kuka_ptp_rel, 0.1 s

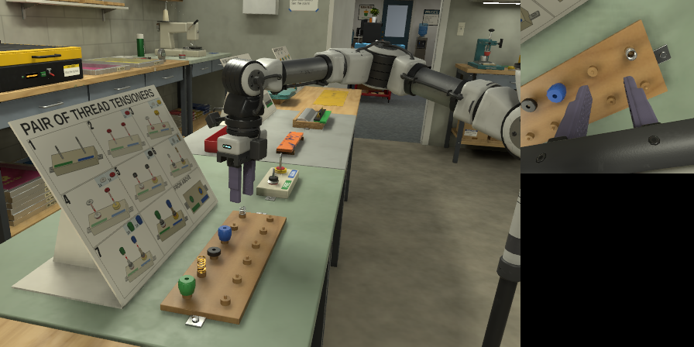R joints 61 102 -92 97 -79 87 -111, 754 -109 83, 0 0 -100, -54 -84 0, 38. Torso joints 563. Camera 781 711 399, -7 -94 -32, -100 7 3

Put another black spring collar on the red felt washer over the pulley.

PTP_REL {A1 -3.12, A2 -0.15, A3 -0.40, A4 -1.21, A5 -0.13, A6 -0.13, A7 1.86}
